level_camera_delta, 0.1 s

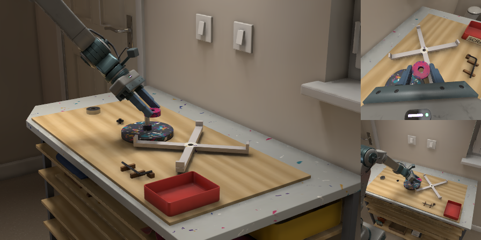R -84 484 1497, 70 68 -22, -31 1 -95, 45. Camera 599, 0 33 95, 100 1 0

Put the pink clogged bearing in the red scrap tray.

R515503441500511500490
